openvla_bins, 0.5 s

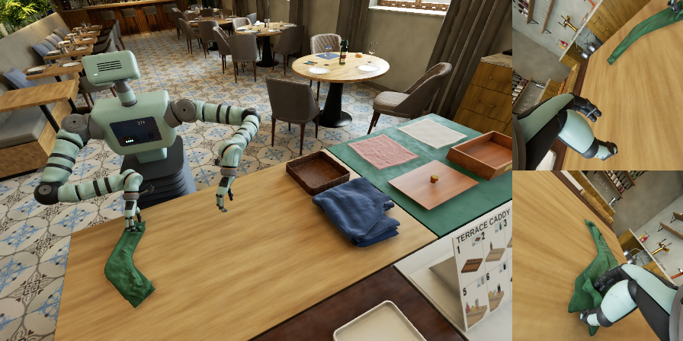R -525 239 1105, 6 84 54, -5 54 -84, 40, tips 13 14 104, 18 65 105, 4 68 105. L -113 129 980, 19 80 57, 40 -59 70, 48, tips 12 -9 105, 18 -70 105, 4 -70 105. Base. Camera 853, -6 -78 -62

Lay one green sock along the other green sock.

128 131 126 128 128 128 95 127 121 130 128 129 129 128 124 129 128 128 128 128 128 128 153 128 128 128 128 128 128 128 128 128 128 128 128
